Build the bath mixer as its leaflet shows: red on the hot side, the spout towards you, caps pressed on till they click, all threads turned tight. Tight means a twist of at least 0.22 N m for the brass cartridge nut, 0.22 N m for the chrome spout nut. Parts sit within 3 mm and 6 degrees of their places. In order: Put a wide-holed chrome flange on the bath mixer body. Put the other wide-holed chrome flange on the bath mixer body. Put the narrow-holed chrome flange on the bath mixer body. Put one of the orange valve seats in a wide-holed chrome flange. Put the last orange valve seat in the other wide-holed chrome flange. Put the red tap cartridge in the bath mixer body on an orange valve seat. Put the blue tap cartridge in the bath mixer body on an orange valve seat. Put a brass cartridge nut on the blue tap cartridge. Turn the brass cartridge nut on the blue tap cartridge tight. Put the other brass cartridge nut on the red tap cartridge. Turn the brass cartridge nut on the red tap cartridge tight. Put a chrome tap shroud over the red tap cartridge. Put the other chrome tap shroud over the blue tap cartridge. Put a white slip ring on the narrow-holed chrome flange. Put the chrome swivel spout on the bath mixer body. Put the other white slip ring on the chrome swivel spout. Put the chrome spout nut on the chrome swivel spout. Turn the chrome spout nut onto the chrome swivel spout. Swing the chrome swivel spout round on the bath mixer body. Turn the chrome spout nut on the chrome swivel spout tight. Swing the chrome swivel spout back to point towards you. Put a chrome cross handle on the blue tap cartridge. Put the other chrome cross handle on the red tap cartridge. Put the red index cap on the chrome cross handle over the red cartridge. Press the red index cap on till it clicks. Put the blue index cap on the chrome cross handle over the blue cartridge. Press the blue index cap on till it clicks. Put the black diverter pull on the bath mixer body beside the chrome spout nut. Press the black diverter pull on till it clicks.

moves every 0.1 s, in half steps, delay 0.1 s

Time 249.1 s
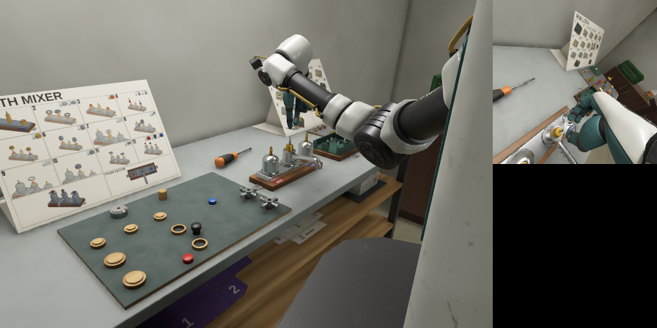C523 R533564484500600500534500594017t514530624i524561626m506565625r490541561l478540555e565544395

R496530496503500497500
R496532496
R497524494501500499500
R500518497
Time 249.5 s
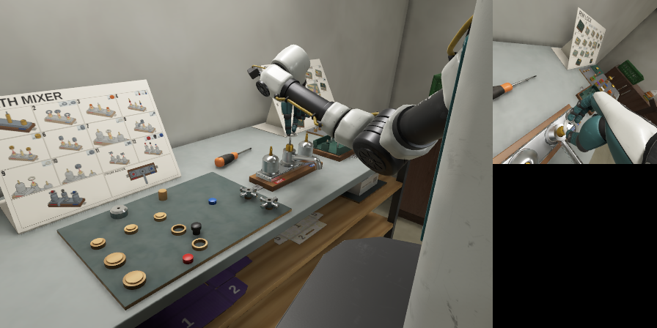C523 R533569484501600501534498594017t514530624i524561626m506565625r490541561l478540555e564547394

R500516497
R500518497
R500524497
R501522496
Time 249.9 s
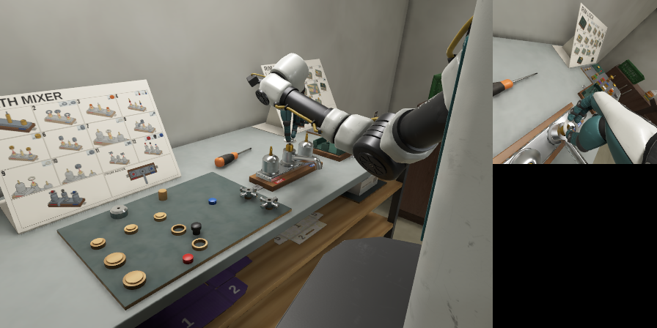C523 R533575484502600502534498594017t514530624i524561626m506565625r490541561l478540555e564548392

R501520496
R500518497
R501518496
hold
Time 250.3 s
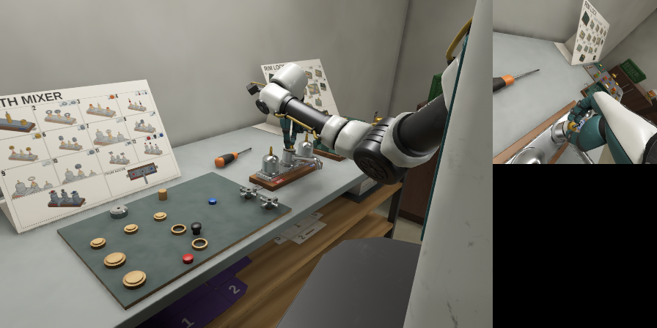C523 R532580483502600501534498594017t515531624i524560626m506565625r490541561l478540555e564550391

R503500497i499496499m500499499r500500499
Rt500501500i499499500m500501500r500500501l501500501
Rt500495500i500506500m500504500r500500502l501499503
Rt500492500i500510500m500506501r500499505
